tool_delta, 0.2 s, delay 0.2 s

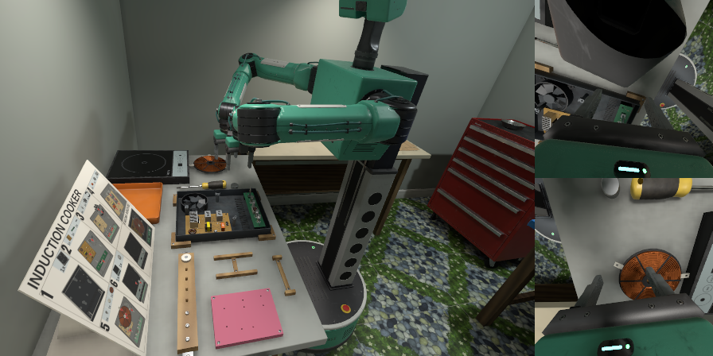R -120 580 1157, 0 100 1, -92 0 -40, 80. L -49 539 999, 0 100 0, 92 0 40, 80. Base. Camera 661, 6 50 86, 99 -12 0

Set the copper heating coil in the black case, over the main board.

R499500500 L501500500 B553411499
